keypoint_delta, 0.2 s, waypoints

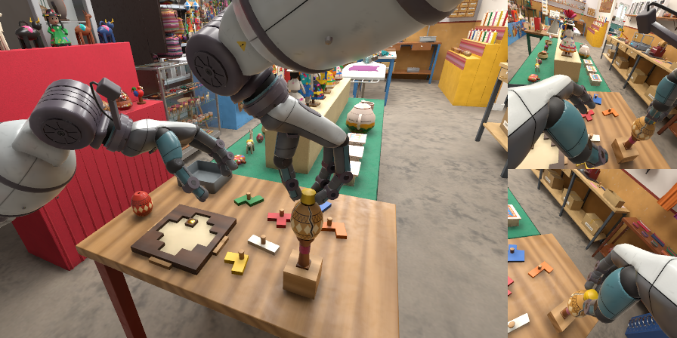R 84 246 389, 0 100 -1, 100 0 5, 18, tips 22 37 153, 34 75 155, 8 76 155. L -86 249 449, 65 71 -26, -37 0 -93, 82, tips 21 -7 153, 33 -109 155, 9 -109 154. Base. Camera 470, -2 46 89, 100 4 0

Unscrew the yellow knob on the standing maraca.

R499501497520500495484500515t499516495i499492498m500492497 L501500500498501495501501504t500500500i500500500m500500500 B500500500
